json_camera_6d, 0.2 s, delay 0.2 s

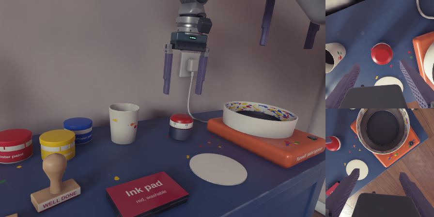R 267 -145 470, -8 96 28, 98 13 -16, 80. L 52 -49 562, -9 96 27, 94 -1 35, 80. Camera 1037, 8 -96 -28
{"right": {"position": [0.267, -0.145, 0.470], "rotation": [0.191, -0.257, 0.947, 0.978, 0.131, -0.161], "gripper": 0.080}, "left": {"position": [0.052, -0.049, 0.562], "rotation": [-0.339, -0.287, 0.896, 0.937, -0.014, 0.350], "gripper": 0.080}}

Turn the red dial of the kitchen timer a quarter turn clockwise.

{"right": {"position": [0.267, -0.145, 0.470], "rotation": [0.191, -0.257, 0.947, 0.978, 0.132, -0.161], "gripper": 0.080}, "left": {"position": [0.055, -0.023, 0.570], "rotation": [-0.423, -0.285, 0.860, 0.902, -0.040, 0.430], "gripper": 0.080}}
